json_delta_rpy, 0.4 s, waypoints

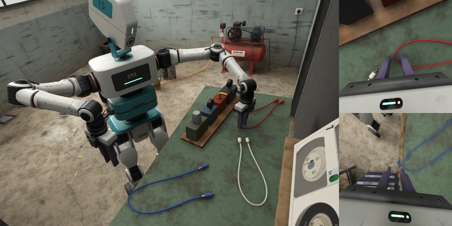R 459 -260 198, 0 0 -100, 89 45 0, 34. L 478 469 22, -4 -1 -100, -17 98 0, 34. Base. Camera 1117 -284 853, -72 35 -60, 50 86 -11

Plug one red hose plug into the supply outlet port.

{"right": {"position": {"x": -0.1, "y": 0.0, "z": 0.0}, "rotation": {"roll": 0.0, "pitch": 0.0, "yaw": 0.6}}, "left": {"position": {"x": 1.1, "y": 0.3, "z": -11.0}, "rotation": {"roll": 0.1, "pitch": -0.2, "yaw": 0.0}}}
